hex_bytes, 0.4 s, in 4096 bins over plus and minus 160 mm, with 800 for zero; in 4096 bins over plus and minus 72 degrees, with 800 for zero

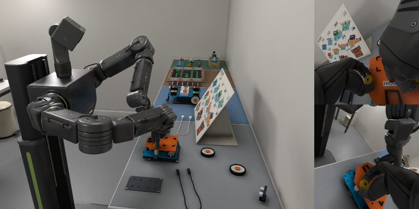R -11 570 939, 0 100 0, -20 0 98, 20, tips 13 24 104, 20 56 105, 5 56 105, -9 34 48, -18 34 43. L 4 569 1042, 0 100 -1, -92 0 -38, 20, tips 13 -24 104, 20 -56 105, 5 -57 105, -9 -35 47, -18 -35 43. Base. Camera 645, -1 38 92, 100 1 0

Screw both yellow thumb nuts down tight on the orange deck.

7FB7F780C80D806ABFF0F8008008008008008008008008008008008007FC80C7F57FD7FB8007FB7FBAB3EFB800800800800800800800800800800800800800800800800800800
